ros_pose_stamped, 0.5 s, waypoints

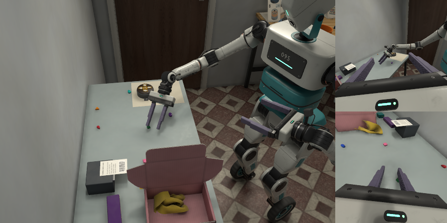R 677 -240 45, 61 47 -64, 61 -79 0, 47. L 409 129 318, 26 -96 -12, -96 -27 6, 128. Base. Camera 1121 713 1085, -36 -65 -67, -88 48 0
right_pose: {position: {x: 0.6769, y: -0.2397, z: 0.0446}, orientation: {x: -0.856, y: -0.293, z: -0.402, w: 0.138}}
right_gripper: {position: 0.0473}
left_pose: {position: {x: 0.4092, y: 0.1291, z: 0.3178}, orientation: {x: 0.611, y: -0.434, z: 0.514, w: 0.418}}
left_gripper: {position: 0.1280}
base: {forward: 0.0000, left: 0.0000, turn_left: 0.000}

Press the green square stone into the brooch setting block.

right_pose: {position: {x: 0.6713, y: -0.2876, z: 0.0620}, orientation: {x: -0.847, y: -0.318, z: -0.398, w: 0.150}}
left_pose: {position: {x: 0.4094, y: 0.1292, z: 0.3178}, orientation: {x: 0.611, y: -0.434, z: 0.514, w: 0.418}}
